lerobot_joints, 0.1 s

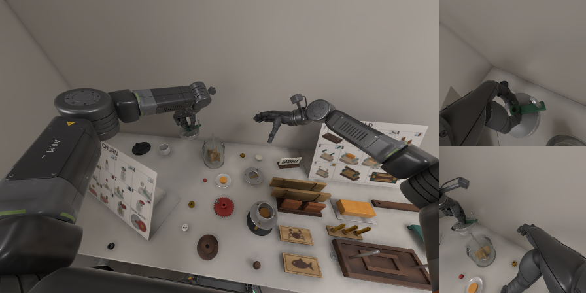R joints 76 41 -77 77 106 -46 21, 582 -105 245, -22 62 -76, 95 30 -3, 96, tips 15 -31 111, 21 124 112, 4 125 113, -13 126 109, -30 122 88. L joints 95 24 -105 70 63 -92 110, 608 227 211, 0 0 -100, -46 -89 0, 17, tips 16 -30 124, 24 -63 125, 7 -62 125, -10 -43 56, -22 -42 51. Torso joints 378. Base. Head 7 46. Camera 76 9 652, 69 9 -72, 12 -99 0
{"right_j1.pos": 76.4, "right_j2.pos": 41.0, "right_j3.pos": -76.8, "right_j4.pos": 77.2, "right_j5.pos": 105.7, "right_j6.pos": -45.8, "right_j7.pos": 21.2, "right_grip.pos": 100, "right_thumb_x.pos": 15.0, "right_thumb_y.pos": -31.1, "right_thumb_z.pos": 111.2, "right_index_x.pos": 21.0, "right_index_y.pos": 124.5, "right_index_z.pos": 111.6, "right_middle_x.pos": 3.9, "right_middle_y.pos": 125.0, "right_middle_z.pos": 113.1, "right_ring_x.pos": -12.6, "right_ring_y.pos": 125.6, "right_ring_z.pos": 109.0, "right_little_x.pos": -29.5, "right_little_y.pos": 121.6, "right_little_z.pos": 87.6, "left_j1.pos": 94.9, "left_j2.pos": 23.6, "left_j3.pos": -104.8, "left_j4.pos": 69.7, "left_j5.pos": 63.4, "left_j6.pos": -92.0, "left_j7.pos": 110.3, "left_grip.pos": 18, "left_thumb_x.pos": 16.5, "left_thumb_y.pos": -30.1, "left_thumb_z.pos": 124.1, "left_index_x.pos": 23.5, "left_index_y.pos": -62.7, "left_index_z.pos": 125.4, "left_middle_x.pos": 6.5, "left_middle_y.pos": -62.5, "left_middle_z.pos": 124.9, "left_ring_x.pos": -10.0, "left_ring_y.pos": -43.0, "left_ring_z.pos": 56.0, "left_little_x.pos": -22.0, "left_little_y.pos": -41.9, "left_little_z.pos": 50.6, "t1.pos": 378.2, "forward.pos": 0.0, "left.pos": 0.0, "turn_left.pos": 0.0, "pan.pos": 7.1, "tilt.pos": 45.8}

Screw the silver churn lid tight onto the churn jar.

{"right_j1.pos": 67.6, "right_j2.pos": 36.8, "right_j3.pos": -72.3, "right_j4.pos": 75.2, "right_j5.pos": 111.1, "right_j6.pos": -38.3, "right_j7.pos": 15.5, "right_grip.pos": 100, "right_thumb_x.pos": 15.1, "right_thumb_y.pos": -31.4, "right_thumb_z.pos": 111.0, "right_index_x.pos": 21.0, "right_index_y.pos": 124.4, "right_index_z.pos": 111.2, "right_middle_x.pos": 3.9, "right_middle_y.pos": 125.1, "right_middle_z.pos": 113.0, "right_ring_x.pos": -12.6, "right_ring_y.pos": 125.4, "right_ring_z.pos": 108.8, "right_little_x.pos": -29.5, "right_little_y.pos": 121.8, "right_little_z.pos": 87.5, "left_j1.pos": 97.3, "left_j2.pos": 17.9, "left_j3.pos": -103.8, "left_j4.pos": 61.5, "left_j5.pos": 67.5, "left_j6.pos": -98.6, "left_j7.pos": 113.3, "left_grip.pos": 3, "left_thumb_x.pos": 19.9, "left_thumb_y.pos": -61.9, "left_thumb_z.pos": 110.9, "left_index_x.pos": 20.8, "left_index_y.pos": -45.8, "left_index_z.pos": 119.3, "left_middle_x.pos": 5.6, "left_middle_y.pos": -46.7, "left_middle_z.pos": 117.8, "left_ring_x.pos": -10.1, "left_ring_y.pos": -43.2, "left_ring_z.pos": 56.0, "left_little_x.pos": -21.6, "left_little_y.pos": -41.9, "left_little_z.pos": 50.5, "t1.pos": 375.7, "forward.pos": 0.0, "left.pos": 0.0, "turn_left.pos": 0.0, "pan.pos": 7.1, "tilt.pos": 45.6}
